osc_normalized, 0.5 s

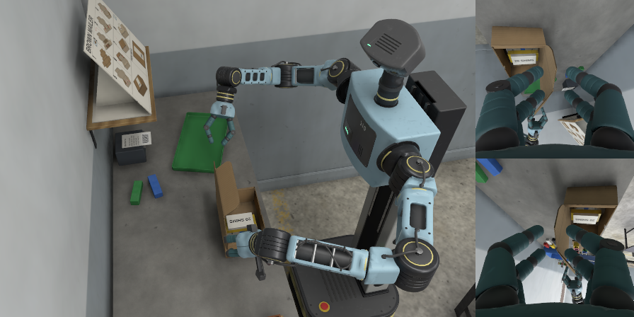R 528 -185 230, 30 57 -76, -95 23 -21, 27, tips 19 -21 131, 19 22 131, -19 22 131, -19 -21 131. L 540 235 230, 27 -59 -76, 96 17 21, 28, tips 19 22 131, 19 -22 131, -19 -22 131, -19 22 131. Base. Camera 665 891 1249, -13 -69 -72, -98 20 -1

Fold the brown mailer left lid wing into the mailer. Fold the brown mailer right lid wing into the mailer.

[0.058, 0.247, -0.173, -0.001, -0.024, 0.002, 0.51, 0.000, 0.000, 0.000, 0.000, 0.000, 0.000, 0.000, 0.000, 0.000, 0.000, 0.000, 0.000, 0.040, -0.251, -0.175, -0.002, -0.019, 0.001, 0.51, 0.000, 0.000, 0.000, 0.000, 0.000, 0.000, 0.000, 0.000, 0.000, 0.000, 0.000, 0.000, 0.000, 0.000, 0.000]
